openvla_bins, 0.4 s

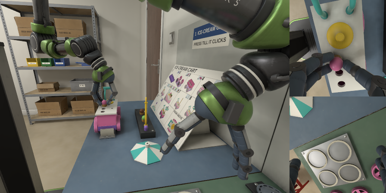R 116 122 269, -18 94 30, 97 22 -11, 126, tips 0 -75 146, 12 74 147, -12 74 147. L -174 21 585, -4 95 30, 99 6 -8, 14, tips 0 16 145, 12 -15 147, -12 -16 146. Base. Camera 313, 1 -96 -29

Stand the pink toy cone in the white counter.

128 128 128 128 128 128 255 128 128 128 128 128 128 128 128 128 128 128 128 128 128 128 42 128 137 130 128 119 130 128 119 130 128 128 128
